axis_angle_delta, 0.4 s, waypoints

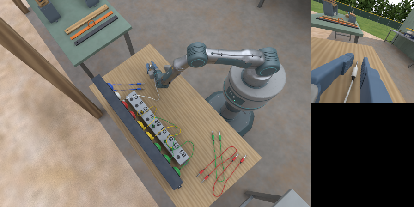R 439 -597 54, -27 -90 -35, -96 28 0, 23. Base. Camera 836 157 1382, -15 -33 -93, -78 61 -9

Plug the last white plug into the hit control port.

position: 0.3 0.3 -3.8; rotation: 0.82 0.46 0.33 0.3
base: 0.0 0.0 0.0
